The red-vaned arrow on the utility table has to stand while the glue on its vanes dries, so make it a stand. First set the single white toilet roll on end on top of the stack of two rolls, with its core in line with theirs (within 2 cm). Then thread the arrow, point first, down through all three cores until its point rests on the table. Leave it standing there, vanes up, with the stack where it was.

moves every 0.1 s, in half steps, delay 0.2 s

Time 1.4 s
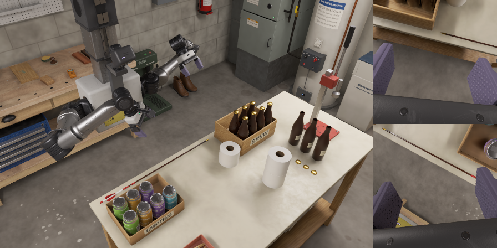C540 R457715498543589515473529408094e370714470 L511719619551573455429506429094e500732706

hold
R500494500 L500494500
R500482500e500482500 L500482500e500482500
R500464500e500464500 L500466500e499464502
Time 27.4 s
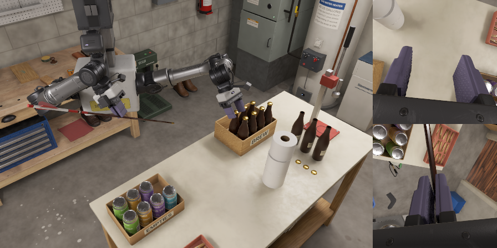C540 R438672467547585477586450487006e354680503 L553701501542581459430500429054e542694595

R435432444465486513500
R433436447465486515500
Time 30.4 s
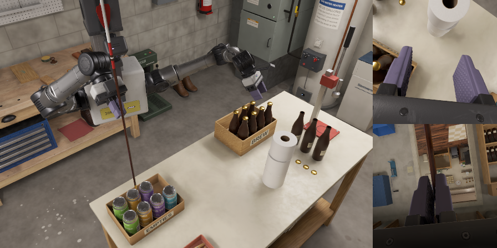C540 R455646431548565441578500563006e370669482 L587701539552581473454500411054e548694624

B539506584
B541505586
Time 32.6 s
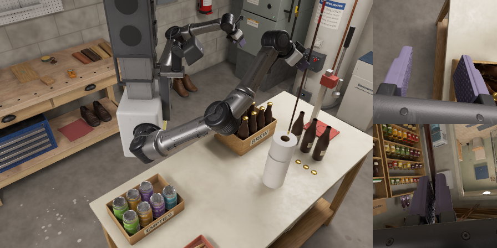C540 R613646507575564516480500598006e532669456 L577701673548581534558500419054e482694678

hold
hold
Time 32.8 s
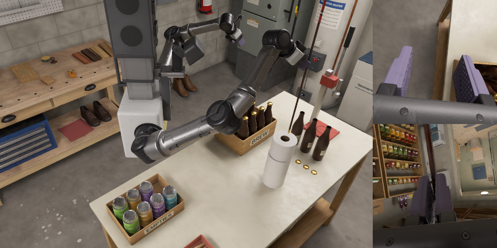C540 R613646507575564516479500598006e533669456 L576701673548581534558500419054e481694678

hold
hold
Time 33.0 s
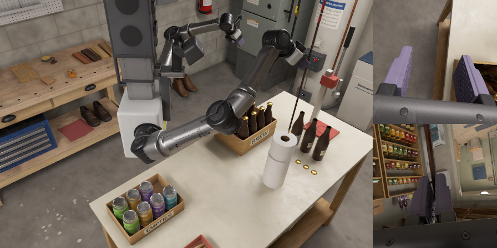C540 R613646507575564516479500598006e533669456 L576701673548581534558500419054e481694678

R496516503500500500508
R491532504
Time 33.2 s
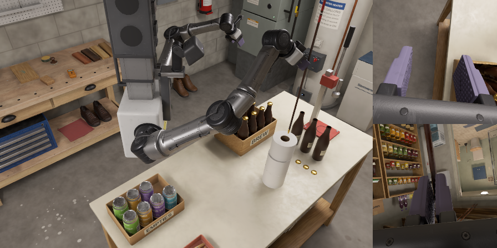C540 R613646507575564516479500598006e532669456 L576701673548581534558500419054e481694678

R491546504
R494548503
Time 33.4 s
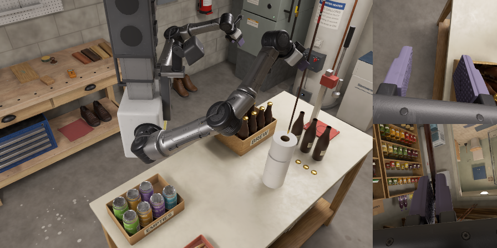C540 R612650508575564516479500598006e533671454 L576701673548581534558500419054e481694678

R499558502
R500568500499500502508
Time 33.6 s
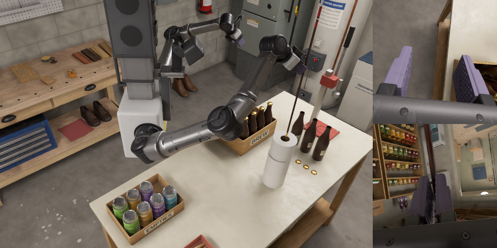C540 R611654508575564516479500598007e534673450 L576701673548581534558500419054e481694678

R500582500
R500592500
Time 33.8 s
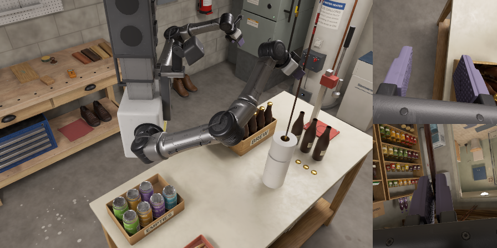C540 R611659508575564516479500598007e534675449 L576701673548581534558500419054e481694678

R500600500
R500604500
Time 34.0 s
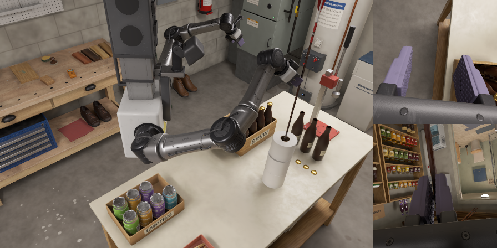C540 R611668508575564515479501598007e535679445 L576701673548581534558500419054e481694678

R500604500
R501604498
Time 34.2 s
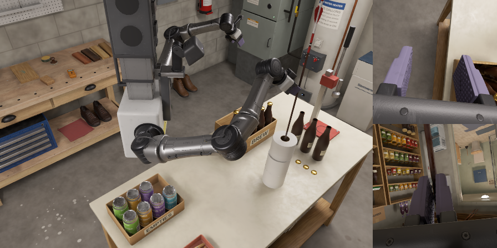C540 R611681508575564516479501598007e537687439 L576701673548581534558500419054e481694678

R500602500
R500602500
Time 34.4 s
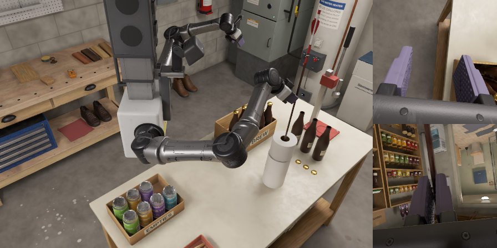C540 R611692508575564516479501598007e538692435 L576701673548581534558500419054e481694678

R500602500
R500598500
